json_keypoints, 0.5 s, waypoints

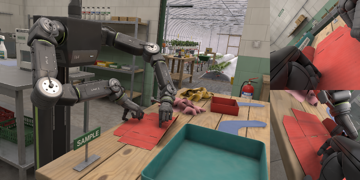R 427 -1 3, 10 6 -99, 83 55 11, 32, tips 15 8 91, 13 68 91, 5 37 63, -8 34 56, -18 33 50. L 563 8 10, 12 -40 -91, -24 88 -42, 0, tips 18 -37 68, 14 -41 105, 5 -36 62, -8 -34 56, -19 -32 50. Base. Camera 862 -899 394, -43 87 -23, 89 46 8
{"right": {"points": [415.4, -8.7, 121.9, 405.6, -15.4, -0.3, 448.2, 13.0, 5.6], "thumb": [15.4, 8.3, 91.5], "index": [12.8, 68.3, 91.4], "middle": [4.9, 36.6, 62.8], "ring": [-8.5, 34.1, 55.9], "little": [-18.3, 33.2, 50.4]}, "left": {"points": [548.8, 56.4, 119.5, 560.2, 17.2, 6.2, 565.1, -0.3, 14.5], "thumb": [17.8, -36.8, 67.5], "index": [14.3, -40.6, 104.7], "middle": [5.0, -36.4, 62.0], "ring": [-8.5, -33.6, 55.7], "little": [-18.6, -32.3, 50.3]}, "base": [0.0, 0.0, 0.000]}

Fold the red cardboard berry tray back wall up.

{"right": {"points": [427.1, -10.9, 146.3, 426.1, -11.1, 25.0, 456.1, 8.9, 30.2], "thumb": [10.1, 13.4, 89.6], "index": [12.5, 68.5, 91.2], "ring": [-8.5, 34.2, 55.6], "little": [-18.2, 33.2, 50.4]}, "left": {"points": [549.5, 54.8, 111.4, 560.5, 16.6, -2.2, 565.4, -1.0, 5.9], "thumb": [18.4, -36.7, 67.2], "index": [14.3, -39.1, 103.9], "middle": [5.0, -36.4, 61.9], "ring": [-8.6, -33.4, 56.3], "little": [-18.5, -32.3, 50.2]}, "base": [0.1, 0.0, 0.000]}
